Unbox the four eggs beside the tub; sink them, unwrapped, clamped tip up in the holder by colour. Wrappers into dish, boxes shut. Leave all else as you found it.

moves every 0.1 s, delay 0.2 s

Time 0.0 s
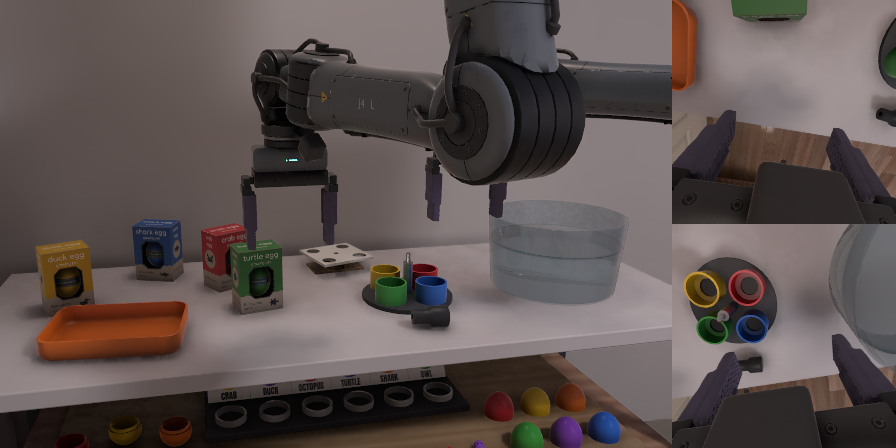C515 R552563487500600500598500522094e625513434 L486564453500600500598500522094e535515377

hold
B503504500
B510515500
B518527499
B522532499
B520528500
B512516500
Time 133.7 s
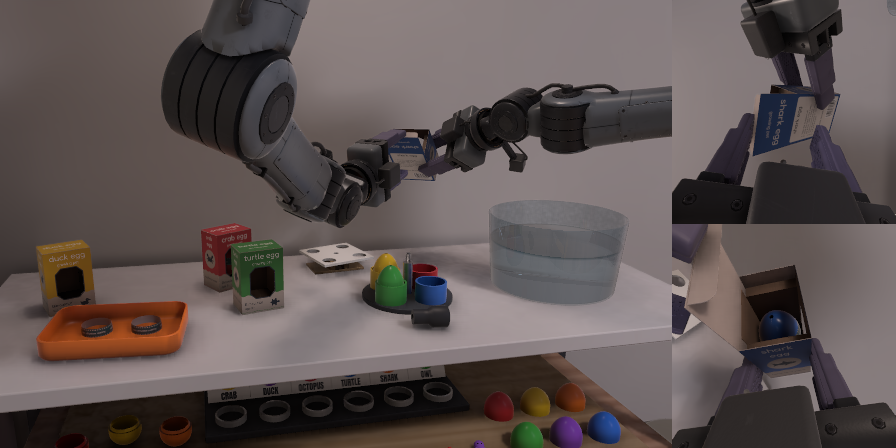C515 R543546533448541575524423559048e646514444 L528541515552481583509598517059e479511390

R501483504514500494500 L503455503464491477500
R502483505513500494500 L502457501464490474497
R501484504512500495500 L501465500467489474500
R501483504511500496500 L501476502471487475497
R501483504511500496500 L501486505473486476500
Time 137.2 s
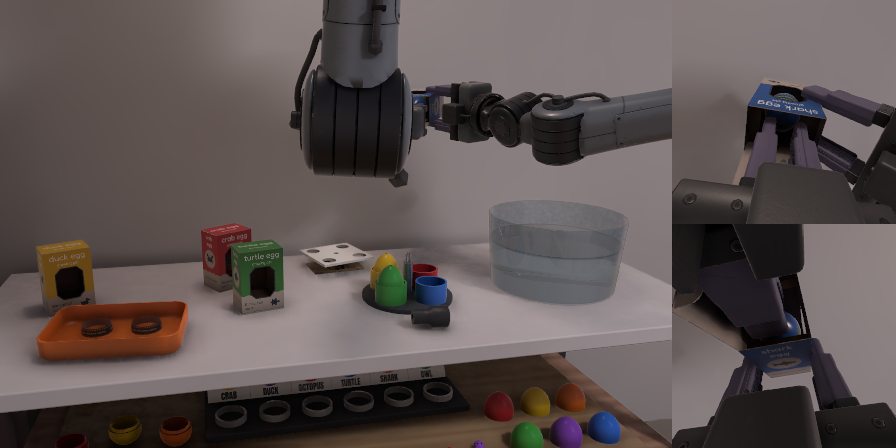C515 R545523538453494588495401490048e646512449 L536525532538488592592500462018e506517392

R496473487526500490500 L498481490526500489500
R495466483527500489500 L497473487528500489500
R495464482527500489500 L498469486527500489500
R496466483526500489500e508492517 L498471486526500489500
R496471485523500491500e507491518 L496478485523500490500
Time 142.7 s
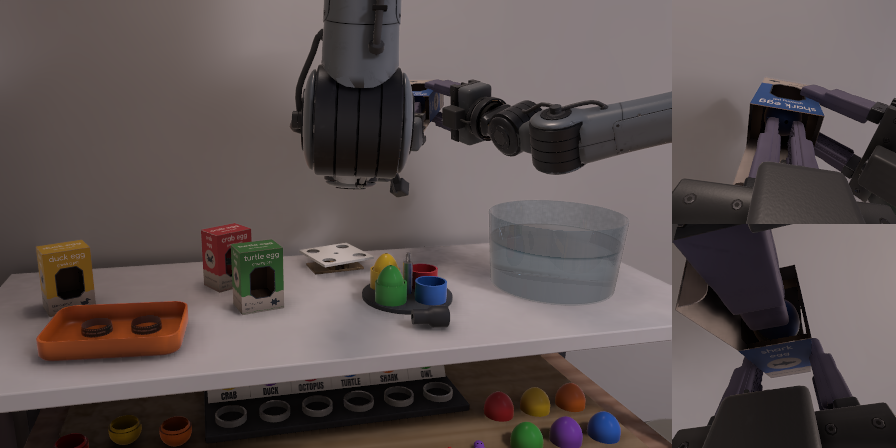C515 R544520537452485586490403477048e645512450 L535523528537474589592500462013e506517392

L500500500500500500497
hold
L500500500500500500497
hold
hold
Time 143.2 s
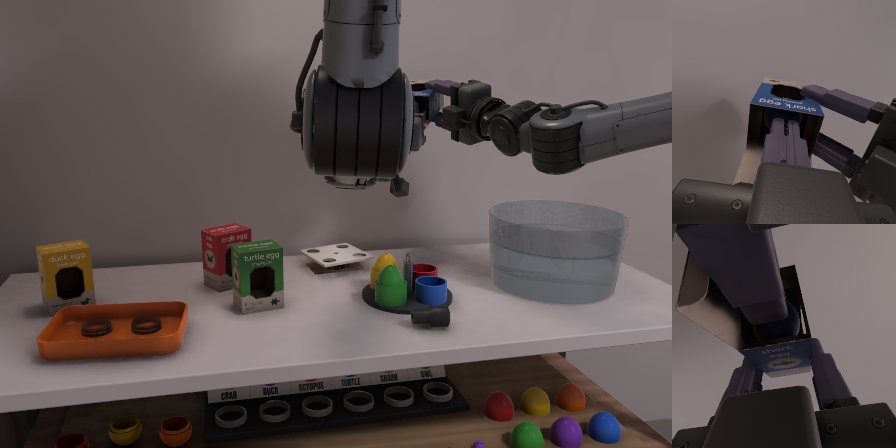C515 R544520537452485586490403477048e645512450 L534523528537474589592500462000e506517392

L500500500500500500516
hold
hold
hold
hold
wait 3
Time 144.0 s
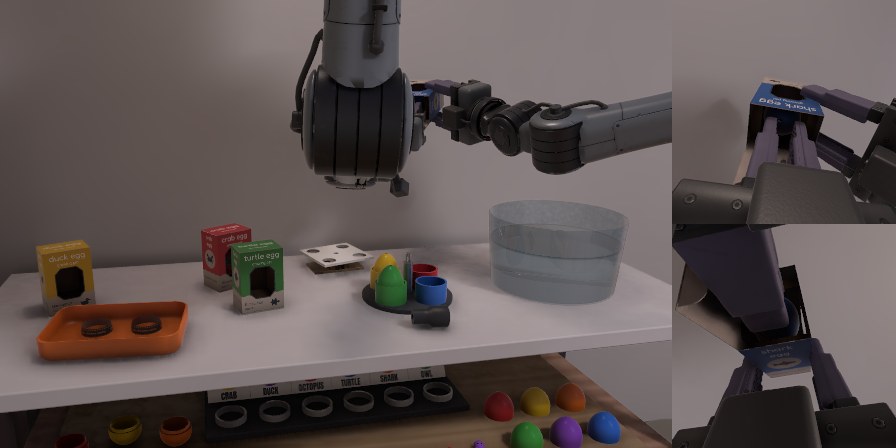C515 R544520537452485586490403477048e645512450 L534523528537474589592500462016e506517392

R501506503489500505500 L502501506489500505500
R502510504479500509500 L504502511479500509500
R501507503484500507500 L503501510484500506500
R501503501495500502500 L502501506
L502501504500500500500
R500499499502500499500 L502500503502500499500
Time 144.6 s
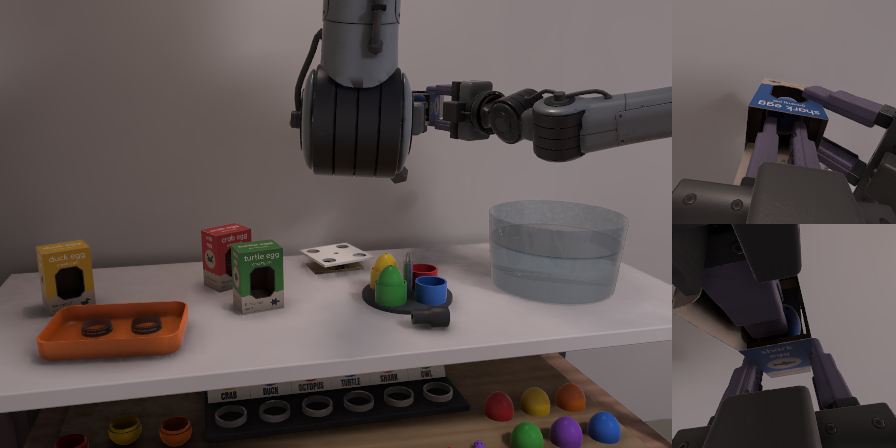C515 R545523538453499588499400498048e646512449 L536524532538496592592500462016e506517392

R499495498506500498500 L500497500506500498500
R498490496511500496500e499499505 L499493497511500496500
R498483491518500492500 L498488493518500492500
R498476488525500490500 L499483491524500490500
R496470486529500488500 L499478490529500488500
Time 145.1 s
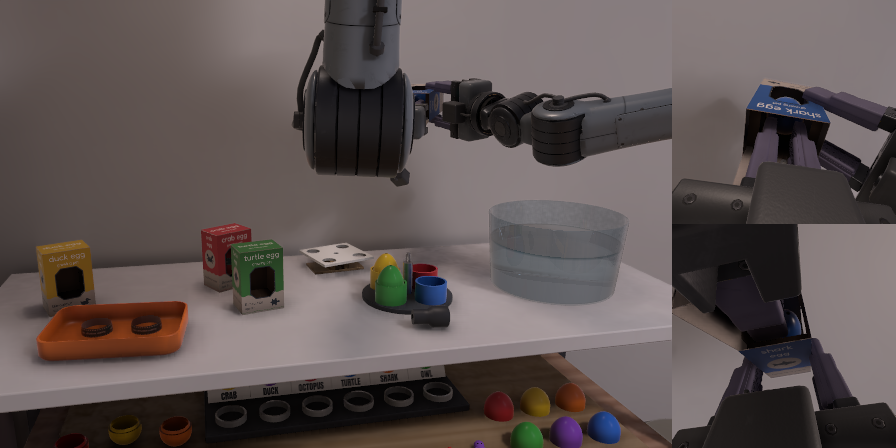C515 R544520537452490587493401485048e646512450 L536522532538483591592500461016e506517393

R495467484531500487500 L498475489532500487500
R495466483532500487500 L498474489532500486500
R496469483531500488500 L498474490531500487500
R496473486527500490500 L498476491527500489500
R496476488523500491500 L499479492523500491500
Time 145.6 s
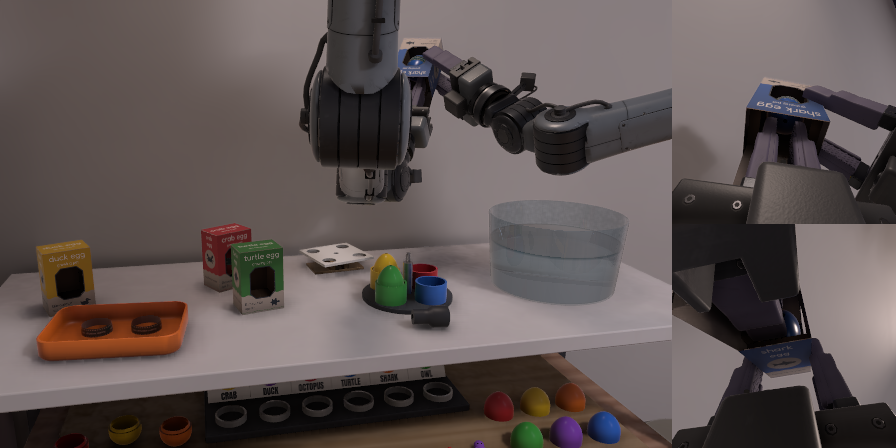C515 R542503528446456572472428436048e647510455 L535510526527430566592500462016e507517405

R497481489518499493500 L499484492518500492500
R498485491513499494500 L498489493514500494500
R499489494510500496500 L498494492510500496500
R499492495507500497500 L498498493507500497500
R499496498 L498504494504500498500
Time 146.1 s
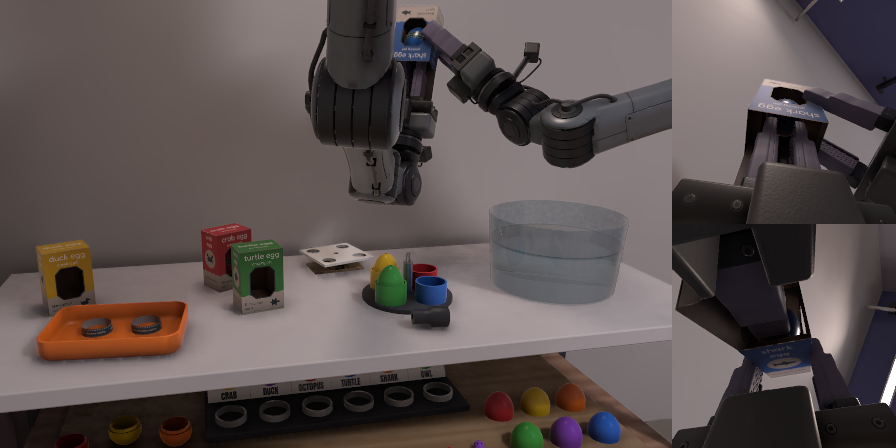C515 R541493522439443554465458416048e651505463 L534501522516409538592500462016e507514421

R500499500501500500500 L499507496
L498509496
L498510496
R500503501497500501500 L499511497497500501500
R501507504494500502500 L499513498494500503500
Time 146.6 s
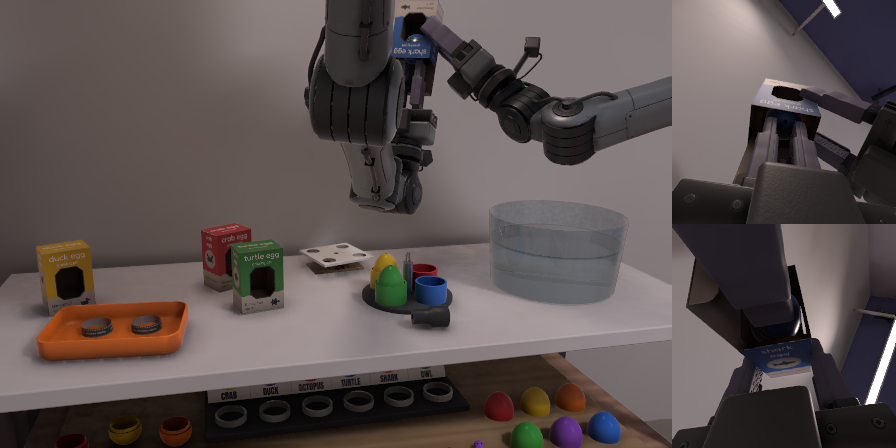C515 R540491521437440550464465413048e652504465 L533504518513406532592500462016e507513424

R502513507489500505500 L498515499489500505500
R503519511483500507500 L498516502484500507500
R503526514477500509500e491509485 L499518503477500509500
R505532518472500511500e490509483 L500521504472500511500
R505536519469500513500e490510481 L500522506469500513500
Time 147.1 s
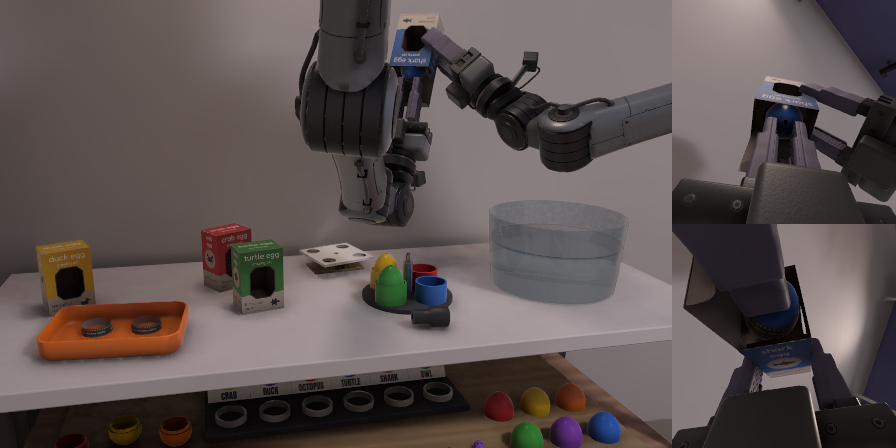C515 R541496524441445559467449421048e650507461 L532511518519413546592500462016e505515416

R505538519467501514500e492509482 L500521508467500514500
R505536518468501513500 L500517509467500514500
R504531516470500512500 L500514509470500513500
R503523512475500510500 L501509508475500510500e503498482
R502516508481500508500 L500504506480500508500e504498489
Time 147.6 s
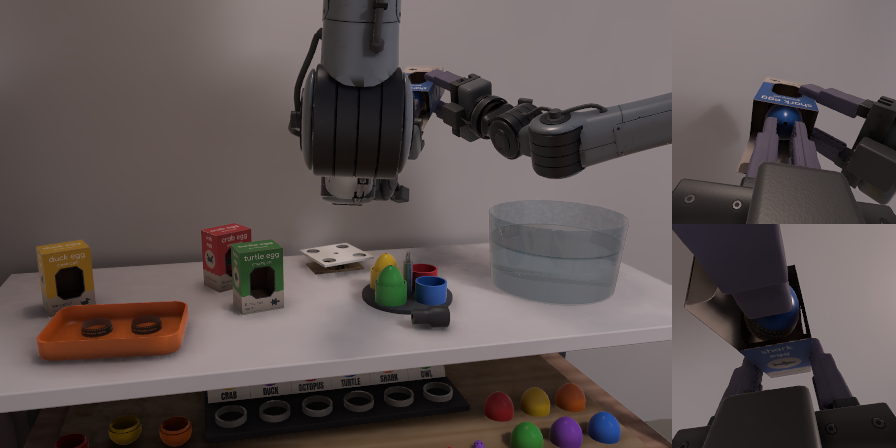C515 R544517535452478585487406468048e645512452 L533522522536465586592500462016e506517391

R501508504487500505500 L501501503486500506500e501499494
R500502501492500503500 L500499501492500504500
R501500500496500502500 L500499500496500502500
hold
hold
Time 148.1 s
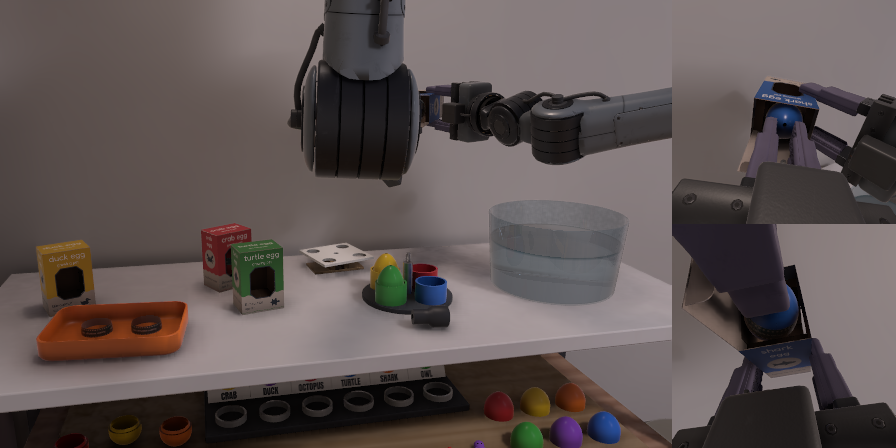C515 R545523538453497588498400496048e646512449 L533523524538494592592500462016e506516385

hold
L500500500500500500525
hold
hold
hold
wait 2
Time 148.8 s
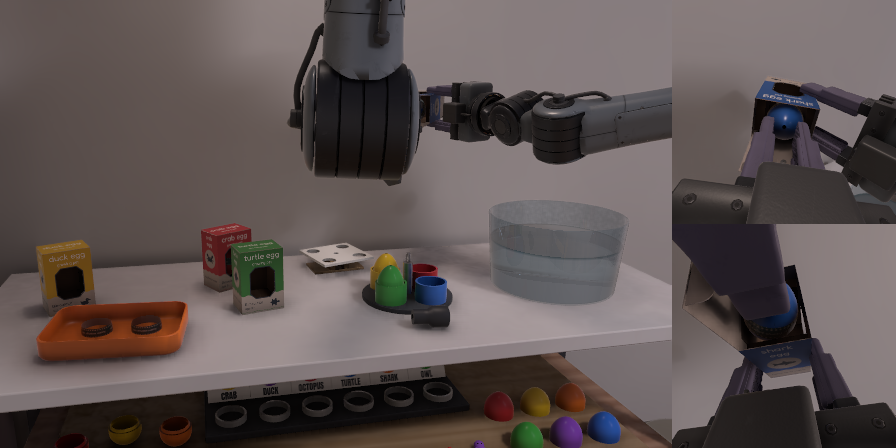C515 R545523538453497588498400496048e646512449 L533523524538495592592500462029e506516385

R500499500502500499500 L501501502502500499500
R499498500507500497500 L503503506507500497500
R499497499509500496500 L505504509509500496500
R500496499509500496500 L504502509509500496500
R500495498508500497500 L503499506508500496500
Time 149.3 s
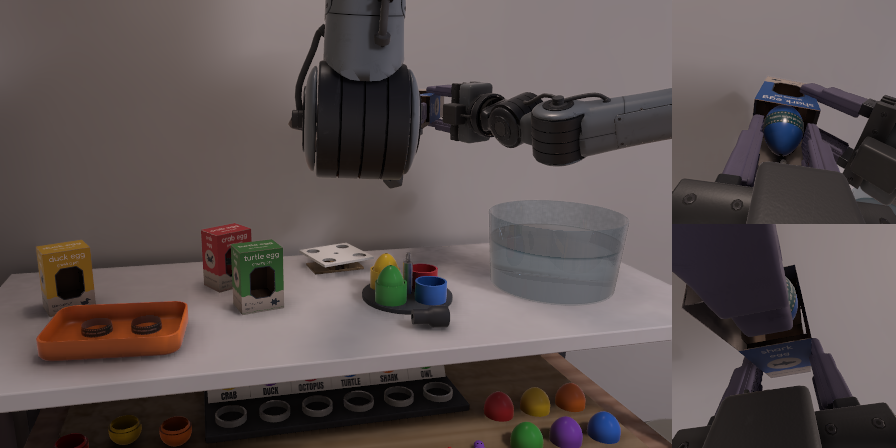C515 R545523538453496588497400493048e646512450 L533524525538492592592500462041e507516387

R499494497507500497500 L502496503508500497500
R499494497505500498500 L501496500505500498500
L500498500502500499500
R500499500501500500500
hold
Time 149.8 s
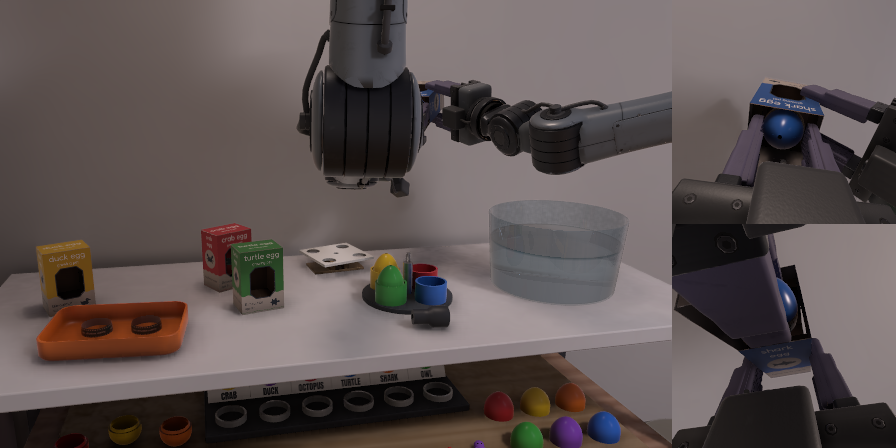C515 R544520537452486587490403479048e645512450 L535524528537475589592500462041e508517392

R500500500
hold
L500500500500500500497
hold
hold
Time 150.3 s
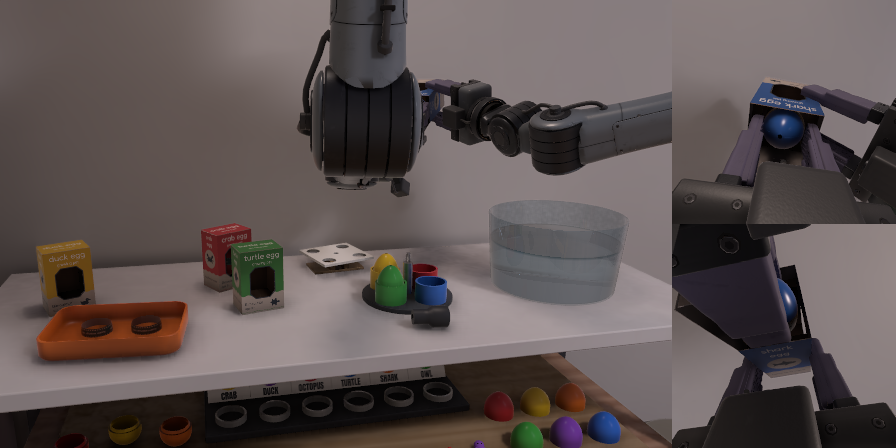C515 R544520537452484586490403477048e645512450 L535523528537474589592500462041e508517392

hold
hold
hold
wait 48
L498501494496500502500
L495502488492500503500
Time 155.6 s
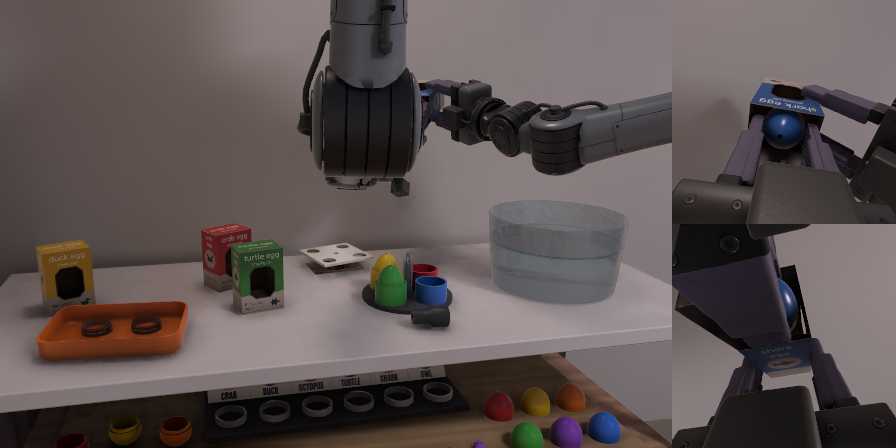C515 R544520537452484586490403477048e645512450 L535523528537474589592500462041e508517392

L493503484489500505500
L493503483486500506500
L492500482484500506500
R501501500 L492498482484500507500
R509504499 L494496486486500506500
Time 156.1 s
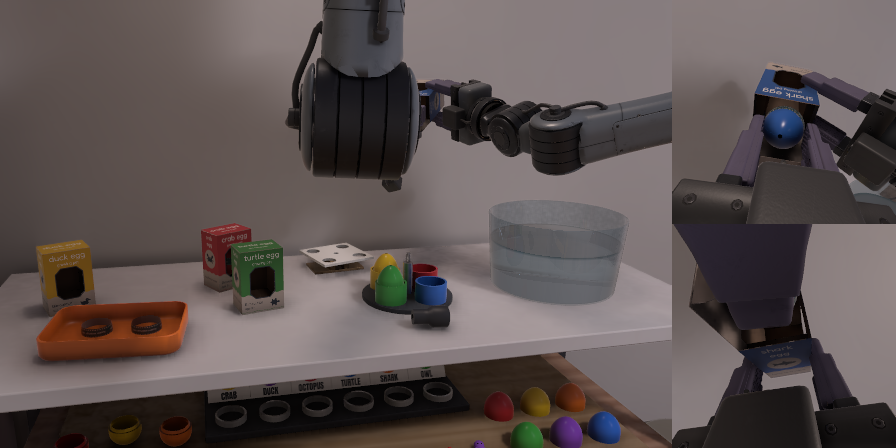C515 R545520537452484586490403477048e645512450 L532525521538495592592500462041e506516383

R520508498 L496496491488500505500
R534512494 L500498498491500504500
R540517489498499501500 L501500504494500503500
R531527478491497503500 L503501506495500502500
R514536468482495506500 L503502506495500502500
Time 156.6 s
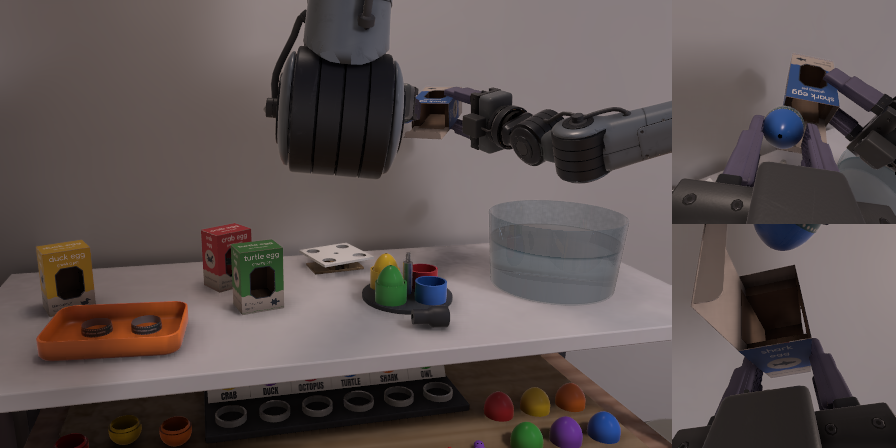C515 R555524535452485586490403478048e652511448 L529523516537520591593500462041e502514377

R495538461476494509500 L501502506495500502500
R482535459474493511500 L501501506495500502500
R474532459473494512500e499502487 L501501507496500502500
R471529459472494512500 L502501506496500502500
R470528458472495512500 L502501506495500502500
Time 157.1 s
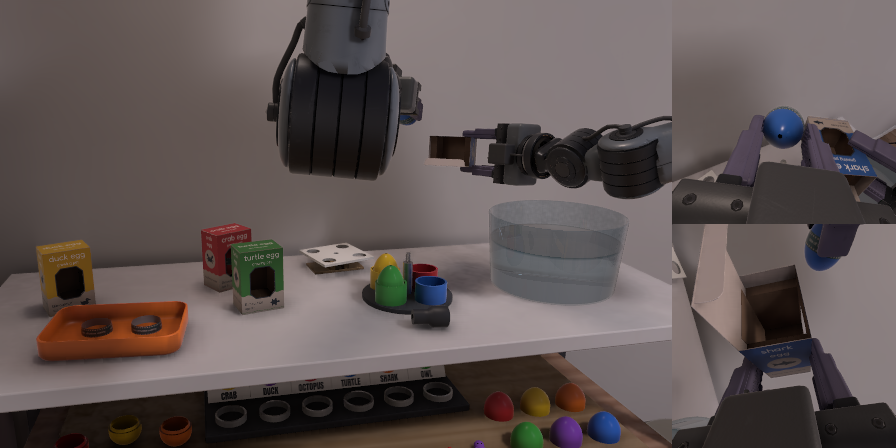C515 R556542516443510582506401516048e662510438 L531524519536530588593500462041e502515382

R470527456472496511500 L502501505496500501500
R469526454471496510500
R469526454471497510500
R469526453471498509500
R469526451470499508500
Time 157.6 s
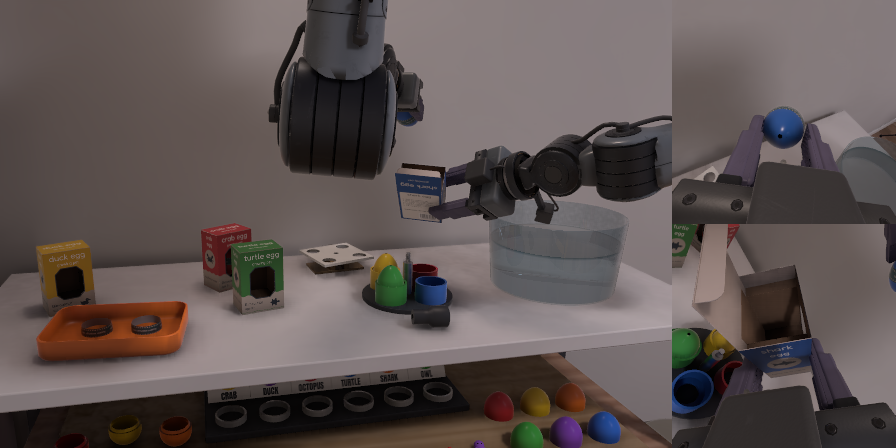C515 R540557492433537564522427565048e658512430 L531524522536535587593500462041e502516386

R469527450470499506500 L500500500
R469528450470500504500
R471529452471501503500
R474528456474502501500
R482525469482501500500
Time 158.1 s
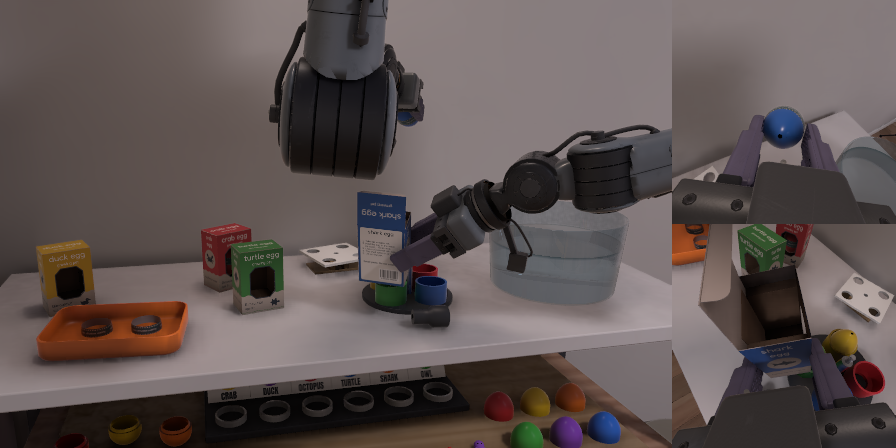C515 R524571467427555540528471592048e648515422 L531525522536535587593500462041e502516386

R490522482490500500500
R496519492495500500500
R499516497498500500516
R499509499
hold
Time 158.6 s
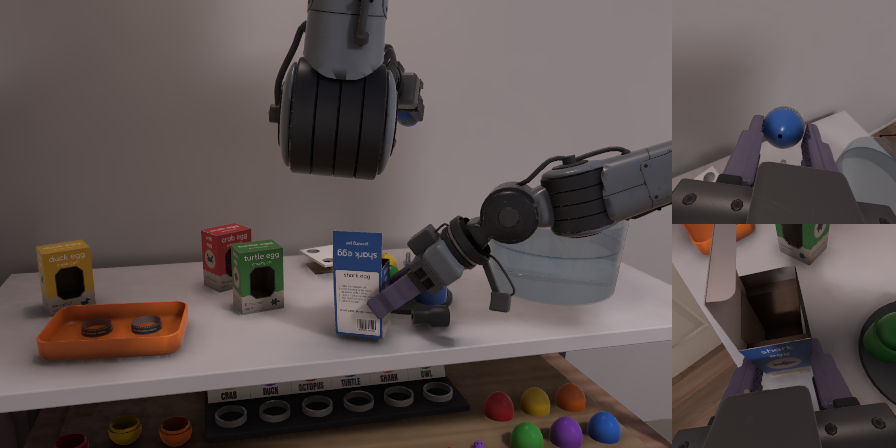C515 R516585452427564523530500595048e637516417 L531525522536535587593500462041e502516386

hold
hold
hold
hold
hold
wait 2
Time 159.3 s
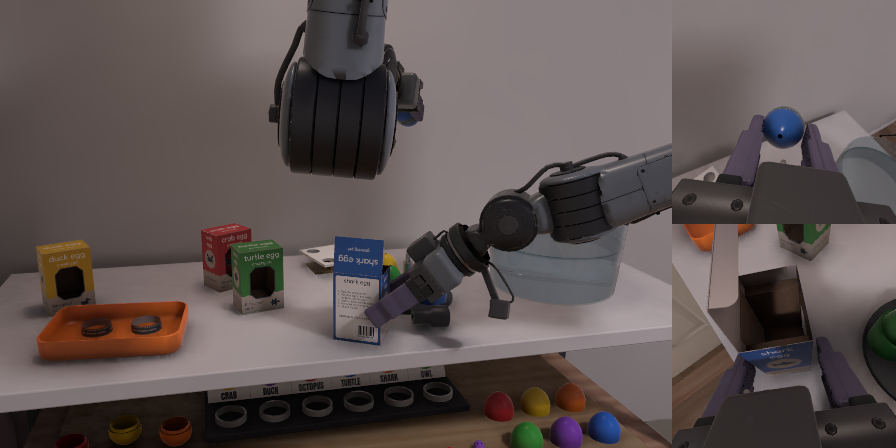C515 R516587452427564523530500595064e636516418 L531525522536535587593500462041e502516386

hold
hold
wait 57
R508493498
R516485496
R526478494
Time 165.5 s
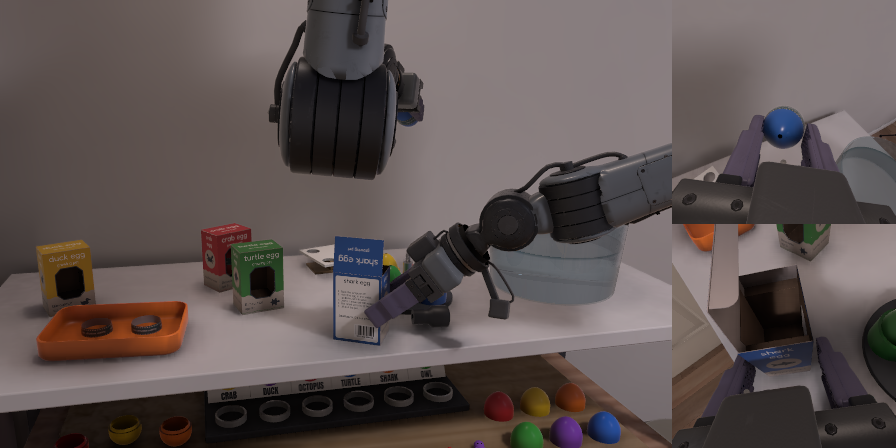C515 R516587452427564523530500595064e636516418 L531525522536535587593500462041e502516386

R531471498502500501495
R529465516506499503500
R524462536511498506500e535492519
R518462549515497507500
R516463552518497507500
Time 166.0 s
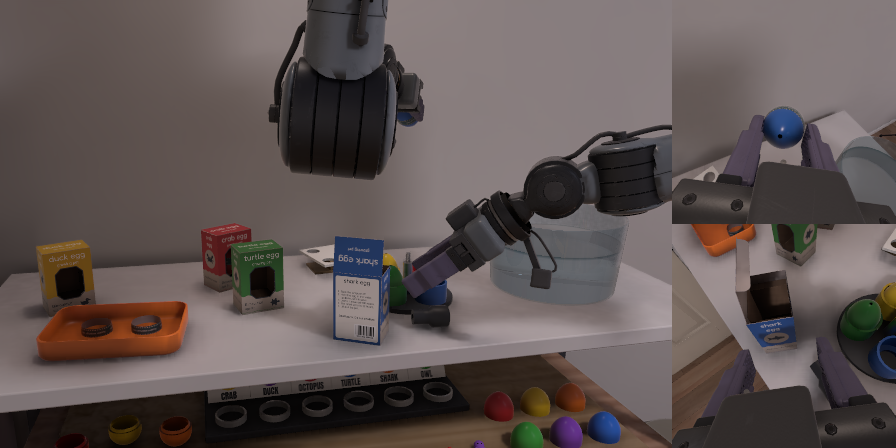C515 R529573453426562525529497596064e653513416 L531525521536535586592500462041e502516386

R514464553519497507495
R514465554521497506500
R514465554522498505500
R513465553522499504500
R512464553523499503500
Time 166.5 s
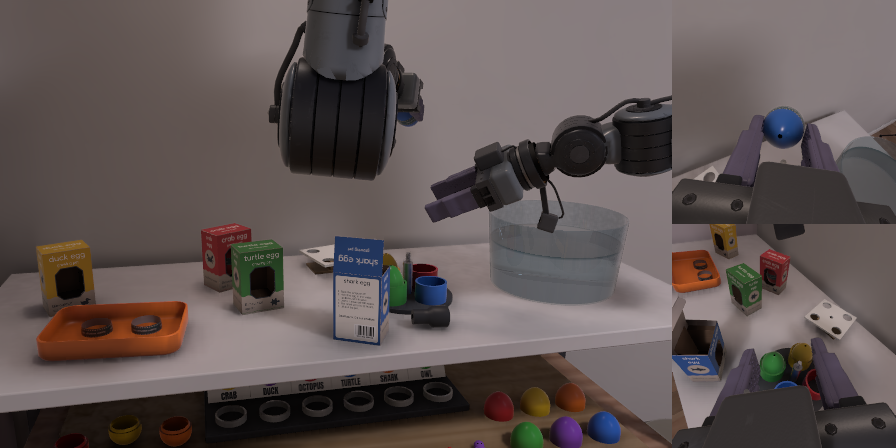C515 R538553481417542538526468591054e666509430 L531525522536535587593500462041e502516386

R510465554524498503500
R505467553524498502500
R499470549523499500500
R495476538517499500500
R494485525511499500500
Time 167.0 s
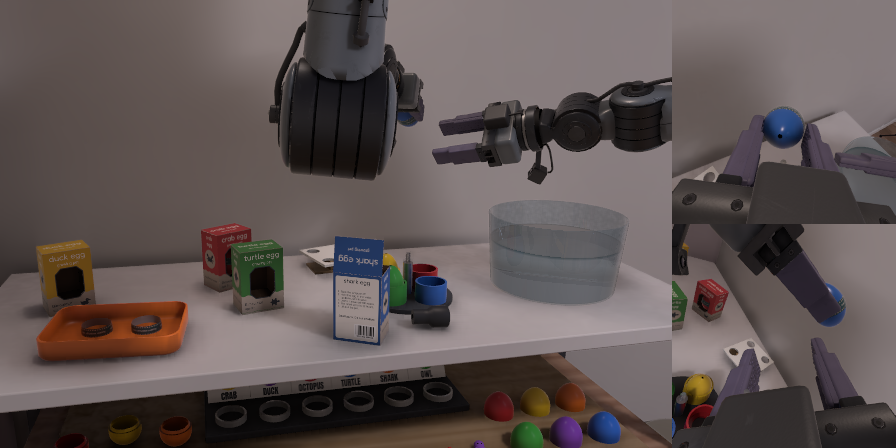C515 R543534510414517548526433570054e669505443 L531525522536535587593500462041e502516386

R497494512
R499499503501500500500
hold
hold
hold
